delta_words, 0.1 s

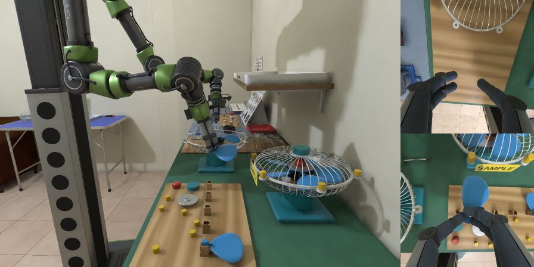R 31 229 724, 31 95 -6, 4 -7 -100, 0, tips 0 -11 144, 12 2 144, -12 11 147. L 80 264 1302, 0 100 0, -7 0 -100, 36, tips 0 27 146, 12 -26 146, -12 -26 147. Base. Camera 407, -1 25 97, 100 3 0

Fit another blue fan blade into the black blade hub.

R right 13 up 14 away 75 tipaway 4 cw 9t500507497i500499500m500490496 L right 0 close 1t500500500i500501500m500500500 B500500500
